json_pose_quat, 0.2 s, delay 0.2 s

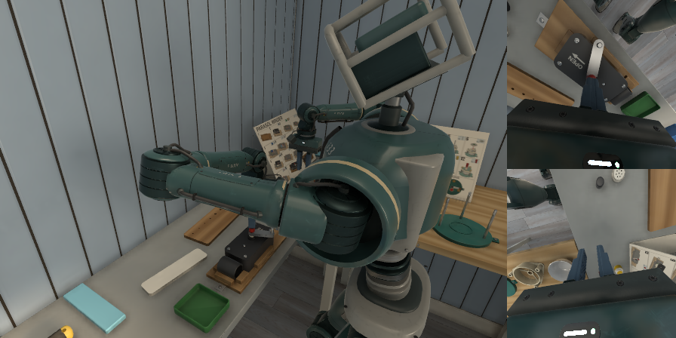R 327 -315 1028, -1 0 -100, 100 0 -1, 21. L 342 20 969, 0 0 -100, -50 87 0, 0. Base. Camera -48 632 1494, 48 -76 -43, -84 -54 1
{"right": {"position": [0.327, -0.315, 1.028], "rotation": [0.004, -0.707, -0.708, 0.000], "gripper": 0.021}, "left": {"position": [0.342, 0.020, 0.969], "rotation": [0.001, -0.260, 0.966, 0.000], "gripper": 0.000}, "base": [0.000, 0.000, 0.000]}

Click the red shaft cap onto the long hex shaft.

{"left": {"position": [0.342, 0.020, 0.963], "rotation": [0.000, -0.260, 0.966, 0.001]}}
